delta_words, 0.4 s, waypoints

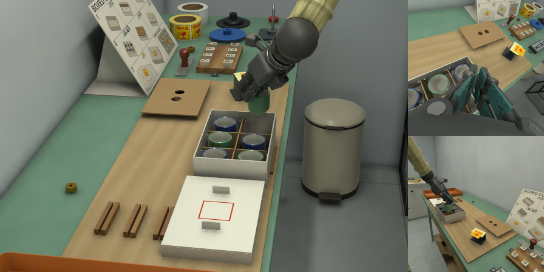R 88 655 1452, -39 73 56, 82 0 58, 6. Base. Camera 1614, -1 47 88, 100 3 0

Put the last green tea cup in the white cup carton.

R left 2 near 7 tipaway 0 close 6 B500500500
